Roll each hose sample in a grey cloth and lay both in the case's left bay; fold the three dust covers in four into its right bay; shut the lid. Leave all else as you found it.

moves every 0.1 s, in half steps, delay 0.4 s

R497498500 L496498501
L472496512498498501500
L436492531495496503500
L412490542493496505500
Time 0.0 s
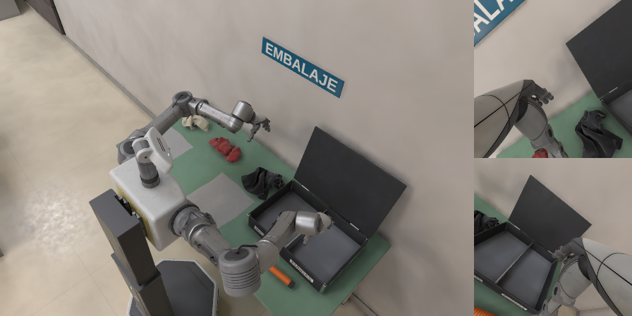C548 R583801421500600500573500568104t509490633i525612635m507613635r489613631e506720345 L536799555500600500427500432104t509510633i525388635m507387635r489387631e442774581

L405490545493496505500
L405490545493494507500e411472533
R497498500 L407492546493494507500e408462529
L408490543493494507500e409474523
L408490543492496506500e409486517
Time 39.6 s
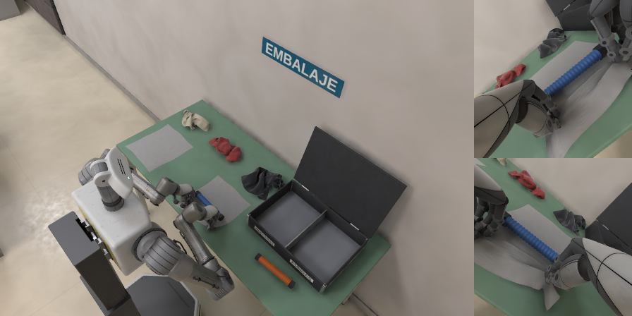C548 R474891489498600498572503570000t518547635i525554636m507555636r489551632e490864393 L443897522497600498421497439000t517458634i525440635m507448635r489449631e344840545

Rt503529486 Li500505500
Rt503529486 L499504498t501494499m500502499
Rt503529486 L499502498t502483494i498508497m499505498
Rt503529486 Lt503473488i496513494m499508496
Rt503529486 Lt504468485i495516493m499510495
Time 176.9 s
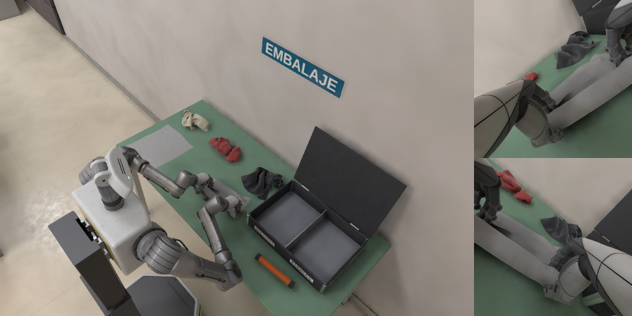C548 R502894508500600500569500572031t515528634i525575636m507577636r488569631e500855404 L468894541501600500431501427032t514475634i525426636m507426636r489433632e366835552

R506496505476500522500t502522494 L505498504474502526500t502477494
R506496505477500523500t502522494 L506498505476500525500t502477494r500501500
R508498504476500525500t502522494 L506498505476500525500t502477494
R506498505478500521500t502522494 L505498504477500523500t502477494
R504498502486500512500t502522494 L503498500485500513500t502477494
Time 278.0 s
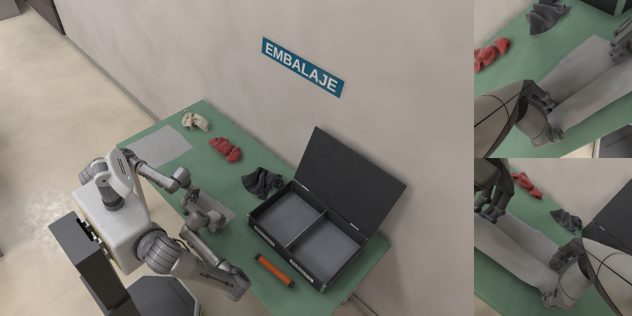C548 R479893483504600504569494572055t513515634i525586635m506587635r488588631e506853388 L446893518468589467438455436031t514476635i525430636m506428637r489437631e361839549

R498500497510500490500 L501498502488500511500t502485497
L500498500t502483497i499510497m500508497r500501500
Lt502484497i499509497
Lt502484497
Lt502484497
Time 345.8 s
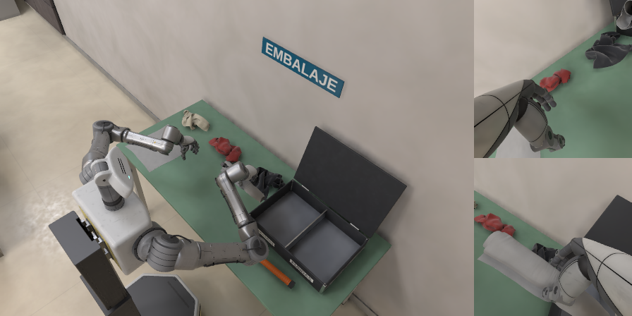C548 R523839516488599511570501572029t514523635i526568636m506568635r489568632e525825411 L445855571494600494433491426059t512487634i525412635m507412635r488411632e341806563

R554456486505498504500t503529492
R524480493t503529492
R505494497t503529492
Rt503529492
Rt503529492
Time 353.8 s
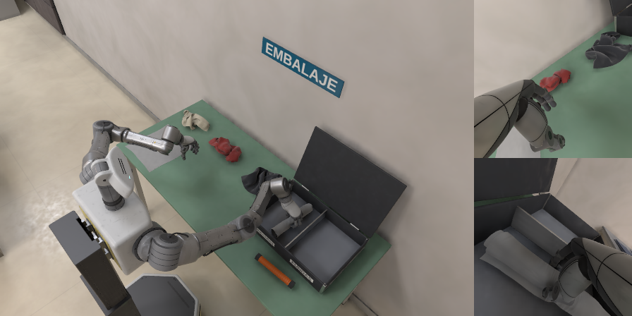C548 R583890489499600500567501426029t514523635i526568636m507568635r489566632e512825438 L445855571494600494433491426059t512487634i525412635m507412635r488411632e341806563

R497506495t503530492
R497506495t503530492
R497504495t503530492
Rt503530492
Rt503530492
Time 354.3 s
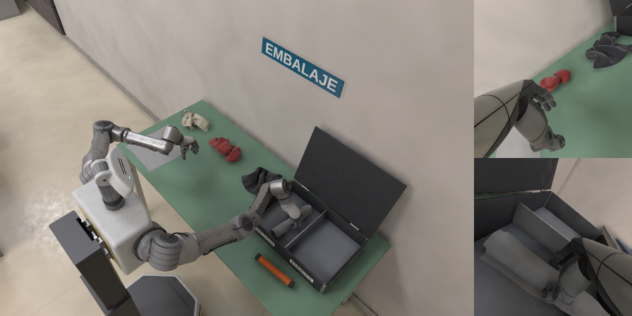C548 R583893489499600500567501426029t514523635i526568636m507568635r489567632e510825439 L445855571494600494433491426059t512487634i525412635m507412635r488411632e341806563

Rt503530492
R498500497500500500500t503529492i498485495m500493497r500495498
R498498497t502519496i498495498m500500499r500503499
Rt500502499i499510500m500513500r500515500
Rt498491499i499520499m500518500r500520500
R497498495t498487499i500520499m500519500r500518500
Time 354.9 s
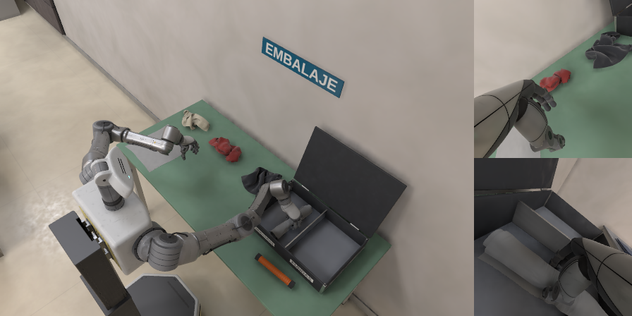C548 R583894489499600500567500426029t514523635i526568636m507568635r489567632e510825440 L445855571494600494433491426059t512487634i525412635m507412635r488411632e341806563

Rt498486500m500511500
Rt499495500i500504500r500504499
hold
hold
hold
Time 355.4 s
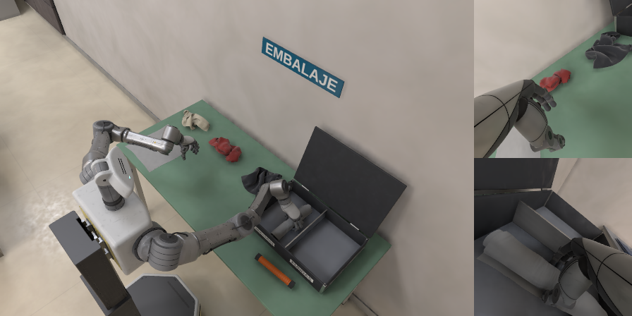C548 R583894489499600500567500426059t513514634i525589635m507589635r489588632e510825440 L445855571494600494433491426059t512487634i525412635m507412635r488411632e341806563

hold
R495496496
R495492496t500499500i500501500m500501500r500502500
R497480495t500498500i500502500
R498468497
R498462497t500499500m500501500
R498456494t500501500i500499500m499500500r500499500
R496438491
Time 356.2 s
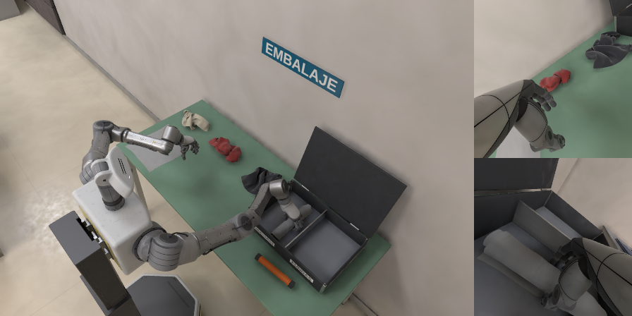C548 R582893489500600500567500426061t512512634i525589635m507590635r489590631e511825438 L445855571494600494433491426059t512487634i525412635m507412635r488411632e341806563

R495420489m500499500
R493414490e525478483
R493424490e522476489
R495454493
R498484497
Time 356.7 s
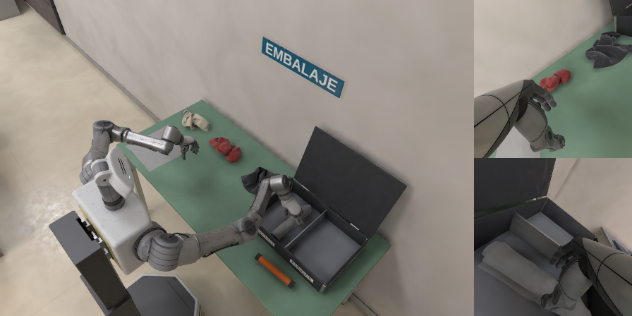C548 R582879489500600500567500426062t512512634i525590635m506590635r489590631e516825432 L445855571494600494433491427059t512487634i525412635m507412635r488411632e341806563

hold
hold
R499498496
hold
hold
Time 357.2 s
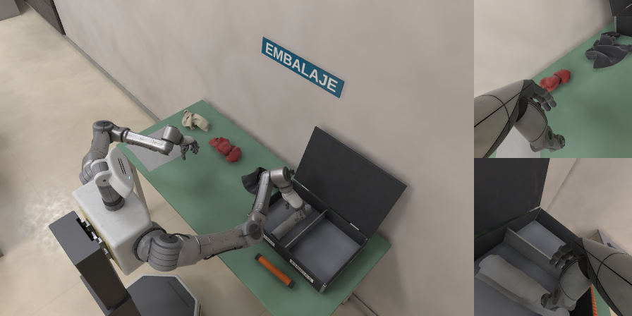C548 R581867487500600500567500426062t512512634i525590635m507589635r489590631e519822429 L445855571494600494433491426059t512487634i525412635m507412635r488411632e341806563

hold
R492494479500486500500t500501500r500499500
R485490462500472500500i500499500m500499500
R481488452500468500500
R479488453501468502500
R479488456501468502500
R480488458500468500500
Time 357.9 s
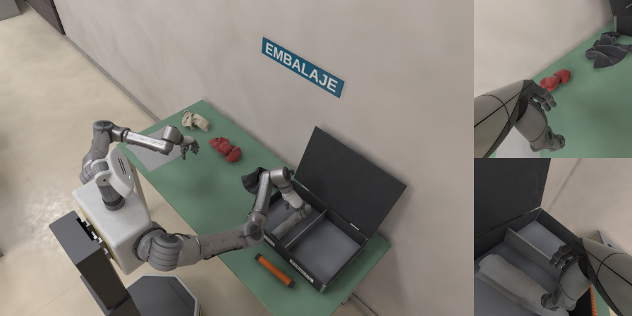C548 R580866485500600500572500431061t512512634i525590635m507589635r489590631e521825421 L445855571494600494433491427059t512487634i525412635m507411635r488411632e341806563

R480488458500468500500e512502428
R480488458500468500500
R479486456500468503500
R479488456500468503500
R482488457500468500500
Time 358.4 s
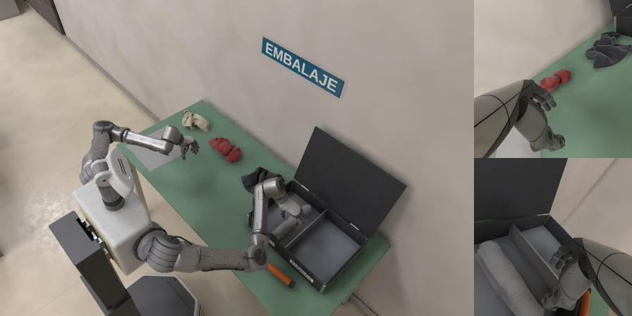C548 R575863473500600500590500456060t512513634i525589635m507589635r489589631e525830399 L445855571494600494433491426059t512487634i525412635m507412635r488411632e341806563

R482490457500468500500t500501500i500499500m500499500r500499500
R480496455501468502500t500504500i500497500
R479506453501466502500t500501500i500499500
R479510453500466500500e494484419
R479510453500466500500
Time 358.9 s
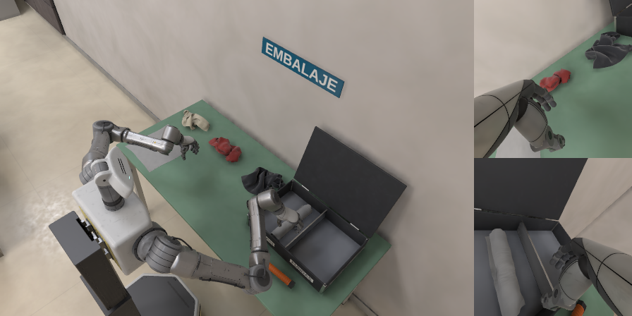C548 R570860462501600500599499486060t512513634i525589635m507589635r489589631e525829378 L445855571494600494433491427059t512487634i525412635m507412635r488411632e341806563

R481510452500466503500
R481508452501468502500
R478510452501468502500
R478510452500466500500
R481510452500466500500
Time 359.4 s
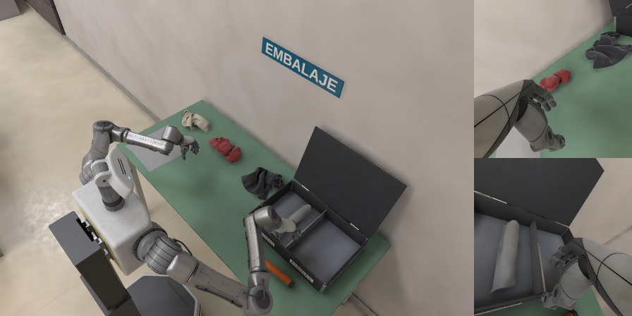C548 R564862449501600500598500519057t513514634i525587635m507588635r489589631e523825355 L445855571494600494433491427059t512487634i525412635m507412635r488411632e341806563

R481508452501466502500
R479510453501466502500
R480514455500468500500
R481532462500474500500
R484550470501480502500
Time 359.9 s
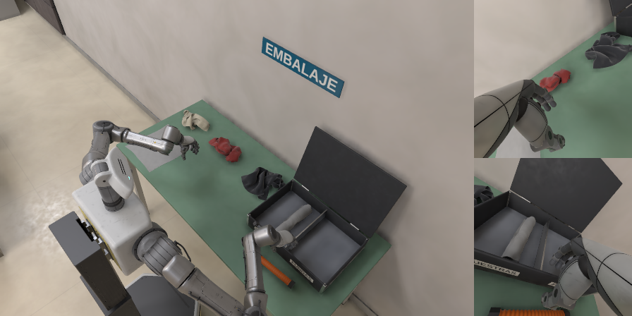C548 R559865436500600500587500549058t513514634i525587635m507588635r489589631e517815334 L445855571494600494433491426059t512487634i525412635m507412635r488411632e341806563

R485560476501484502500e481510484
R487556478500486500500e485510489
R490534485500490500500e491508494
Re497504500
hold
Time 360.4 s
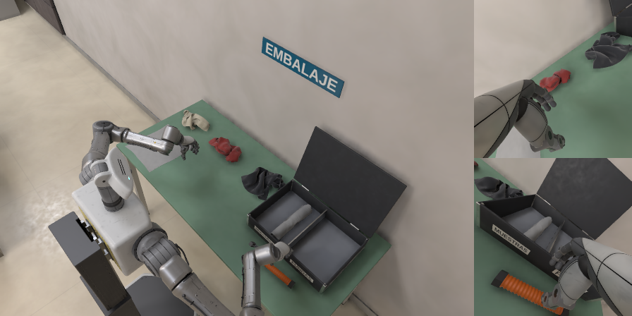C548 R554874426500600500572500570058t513514634i525587635m507588635r489589631e511810324 L445855571494600494433491426059t512487634i525412635m507412635r488411632e341806563

hold
hold
hold
R498498501
R498498504
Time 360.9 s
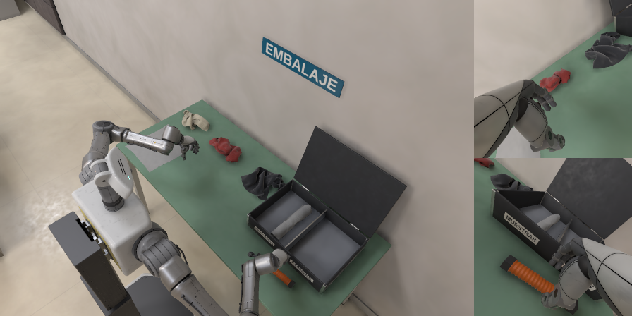C548 R553880424499600500567501574058t513514634i525587635m507588635r489589631e509811322 L445855571494600494433491426059t512487634i525412635m507412635r488411632e341806563

hold
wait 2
R499512498t500501500r500498500
R502526499t500506500i500497500m500498500
R503532498t500501500i500499500m500499500r500499500
R503532498t500504500i500497500m500498500r500497500
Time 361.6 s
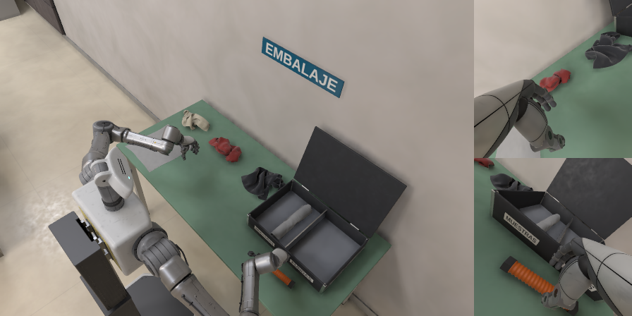C548 R553880425499600500568501574058t513514634i525587635m507588635r489589631e510812323 L445855571494600494433491426059t512487634i525412635m507412635r488411632e341806563

R500528497t500510499i500494500m500496500
R499522498t500501500i500498500m500497500
R497522500t500506499i500496499m500497499
R497522500t499495500i500502500m500501500
R499522498m500501500
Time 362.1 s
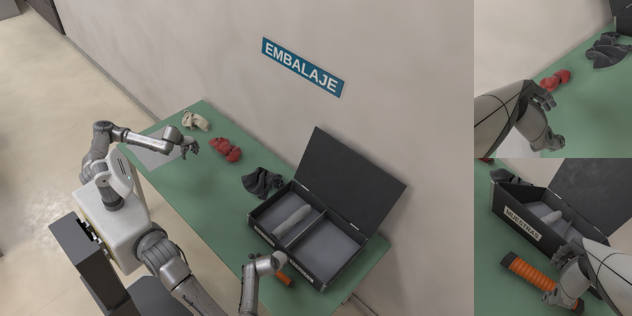C548 R554888424499600500568501574052t513517634i525585635m507586635r489586631e508817324 L445855571494600494433491426059t512487634i525412635m507412635r488411632e341806563

R500520500m500501501
R497510500
R497502500
hold
hold
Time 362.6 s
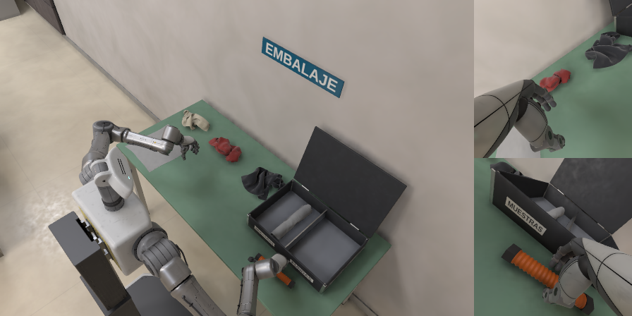C548 R554895424499600500568501574049t513519634i525583635m506584635r489584631e506822326 L445855571494600494433491426059t512487634i525412635m507412635r488411632e341806563

Rt500502501i500498500m500498500r500498500
Rt501505501i500495500m500494500r500495500
Rt501508500i500491500m500491499r500492500
Rt502510500i500490500m500489500r500490500
Rt502511500i500489500m500489500r500489500
Rt500501500i500499500m500499500r500494500
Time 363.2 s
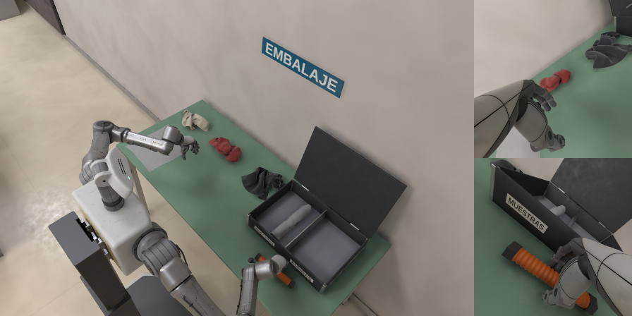C548 R554896424499600500568501574046t513520634i525582635m506582636r489583631e506823326 L445855571494600494433491426059t512487634i525412635m507412635r488411632e341806563

Rt500507498i500496499m500499499r500495500
Rt501517495i499493498m500498498r500498499
Rt502521494i499489497m500495498r500496499
Rt501519494
Rt501519494i499487496m500493498
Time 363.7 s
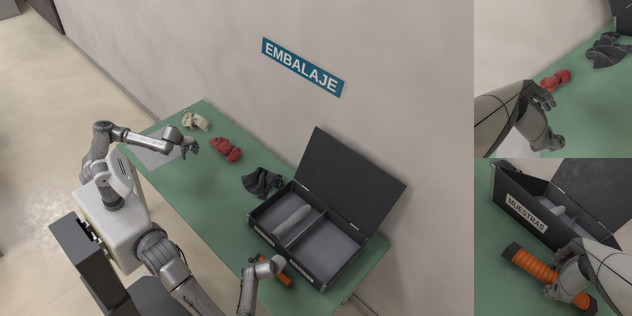C548 R554896424499600500568501574030t515527634i525573635m507573635r489572632e506823326 L445855571494600494433491426059t512487634i525412635m507412635r488411632e341806563

Rt501519494
Rt501519494
Rt501520495r500496499
Rt501520495
Rt501520494
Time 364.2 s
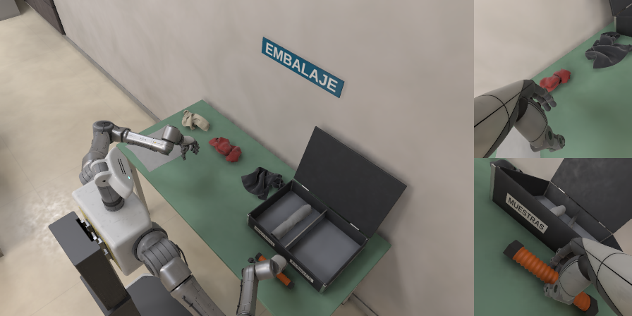C548 R554896424499600500568501574026t515529634i525571635m507571635r489571631e506823326 L445855571494600494433491426059t512487634i525412635m507412635r488411632e341806563

Rt501520494i498489497
Rt501520494
Rt501520494
R499494498t501520494
R499482498t501520494
